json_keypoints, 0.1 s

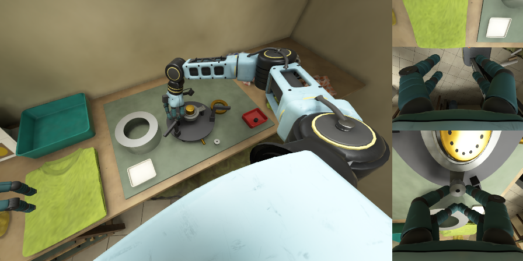R 500 -171 130, -6 26 -96, -100 2 7, 22, tips 18 -19 130, 19 20 131, -19 6 126, -19 -5 126. L 346 294 313, 0 -3 -100, -11 -99 3, 62, tips 19 39 131, 19 -39 131, -19 -39 131, -19 39 131. Base. Head -34 59. Camera 110 -37 664, 43 -29 -86, -56 -83 0
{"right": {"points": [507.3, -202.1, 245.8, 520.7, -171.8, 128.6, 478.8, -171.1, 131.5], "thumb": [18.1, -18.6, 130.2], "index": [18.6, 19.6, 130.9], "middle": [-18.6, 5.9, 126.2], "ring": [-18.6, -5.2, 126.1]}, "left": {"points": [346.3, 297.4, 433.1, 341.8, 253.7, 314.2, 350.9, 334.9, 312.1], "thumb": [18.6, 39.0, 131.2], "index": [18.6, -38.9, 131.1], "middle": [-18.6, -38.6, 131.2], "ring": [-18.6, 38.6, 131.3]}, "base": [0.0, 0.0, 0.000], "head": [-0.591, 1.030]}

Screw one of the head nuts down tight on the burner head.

{"right": {"points": [503.2, -202.1, 246.9, 517.8, -177.6, 129.6, 492.4, -168.8, 131.3], "thumb": [18.1, 0.3, 122.6], "index": [18.6, -10.0, 116.6], "middle": [-18.6, -7.9, 118.8], "ring": [-18.6, 9.1, 118.8]}, "left": {"points": [346.3, 297.1, 433.2, 341.8, 253.3, 314.3, 351.0, 334.8, 312.2], "thumb": [18.6, 39.2, 131.2], "index": [18.6, -38.4, 131.2], "middle": [-18.6, -38.4, 131.2], "ring": [-18.6, 38.9, 131.3]}}
